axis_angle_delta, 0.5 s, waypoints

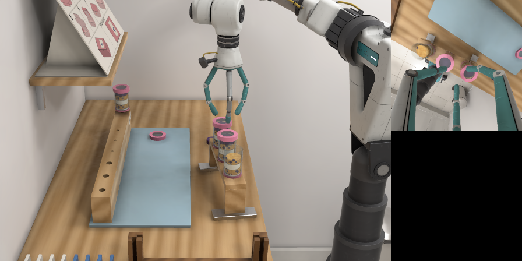R 375 -173 229, -2 -1 -100, -11 -99 1, 56, tips 0 -35 199, 30 17 200, -30 17 200. Base. Camera 685 1235 868, -14 -89 -43, -99 15 1

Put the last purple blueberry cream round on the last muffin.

position: -0.8 -18.5 -5.3; rotation: -0.47 0.88 0.00 3.5; gripper: 5.6; thumb: 0.0 0.0 0.0; index: 0.0 0.0 0.0; middle: 0.0 0.0 0.0
base: 0.0 0.0 0.0
